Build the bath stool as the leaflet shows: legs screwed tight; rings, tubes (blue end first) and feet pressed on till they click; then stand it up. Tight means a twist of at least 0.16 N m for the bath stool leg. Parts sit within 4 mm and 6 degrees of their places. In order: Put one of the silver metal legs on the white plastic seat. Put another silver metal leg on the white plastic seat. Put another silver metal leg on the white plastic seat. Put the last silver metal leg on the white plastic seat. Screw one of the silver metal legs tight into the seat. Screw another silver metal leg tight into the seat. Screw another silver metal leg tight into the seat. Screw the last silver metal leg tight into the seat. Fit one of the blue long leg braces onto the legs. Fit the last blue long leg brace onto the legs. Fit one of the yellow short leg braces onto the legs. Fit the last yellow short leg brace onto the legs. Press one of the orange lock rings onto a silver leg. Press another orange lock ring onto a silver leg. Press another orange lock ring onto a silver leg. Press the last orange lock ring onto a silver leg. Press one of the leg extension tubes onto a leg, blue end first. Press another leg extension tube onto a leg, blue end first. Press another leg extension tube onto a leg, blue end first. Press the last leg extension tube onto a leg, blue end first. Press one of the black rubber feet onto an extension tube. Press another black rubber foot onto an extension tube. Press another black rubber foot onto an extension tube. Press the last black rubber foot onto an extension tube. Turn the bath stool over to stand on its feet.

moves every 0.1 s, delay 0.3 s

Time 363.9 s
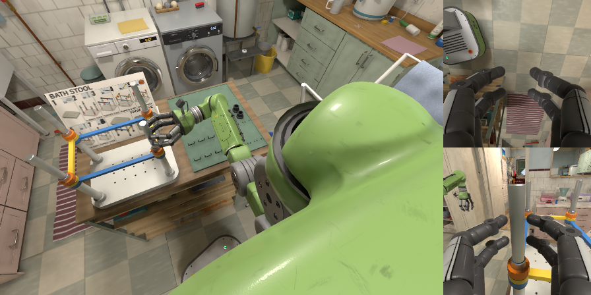C557 R442621342416501446446500584028t518478646i518522646m482522646r482478646e520616303 L367659164500600500410500457034t518525646i518475646m482475647r482525647e434612200 E460557

R503496500
R511492506
R521488512501500500500t500497500i500503500m500503500r500498500
R525488517507500498500t500494500i500506500m500506500r500494500
R525492519514499496500i500506500m500506500
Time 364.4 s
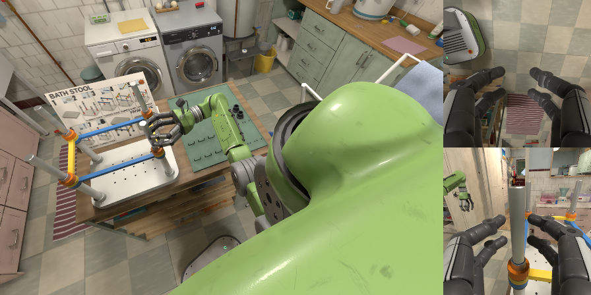C557 R443620342416501447447500584030t518477647i518523646m482523646r482476647e520616302 L367659164500600500410500457034t518525646i518475646m482475647r482525647e434612199 E460557

R524498521523498493500
R523504523531497490500
R523511525536493489500e500482517
R522516526538489487500
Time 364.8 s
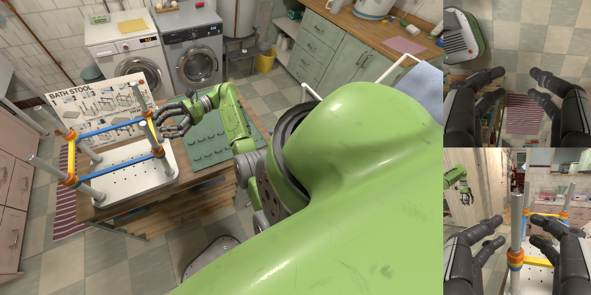C557 R452616349416509447446493584040t518472647i518528647m482527646r482472647e522613307 L367659164500600500410500457034t518525646i518475646m482475647r482525647e434612199 E460557

R522519527538485486500
R521521527537481485500
R521520526534478485500
R522519526532475484500
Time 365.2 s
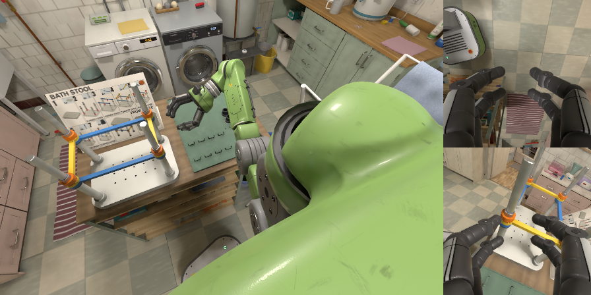C557 R462623360425547454435463566043t518471647i518529647m482529646r482470647e523607314 L367660164500600500410500457034t518525646i518475646m482475647r482525647e434612199 E460557

R522518526529473482500
R521516526527471481500
R522515526524469480500e485502507
R522513525521468479500
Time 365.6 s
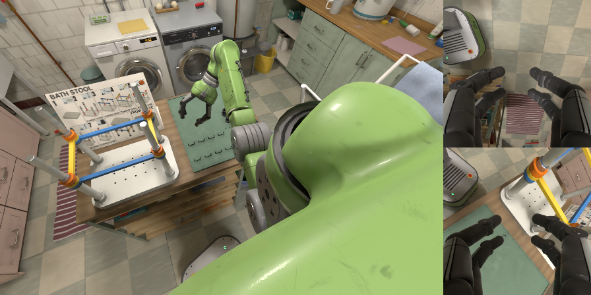C557 R472633372453582468412456518043t518471647i518529647m482529646r482470647e519599319 L367660164500600500410500457034t518525646i518475646m482475647r482525647e434612199 E460557

R521512525518466478500e484510504
R521510526515466477500
R521508526512466475500e484515502
R520507525509467474500
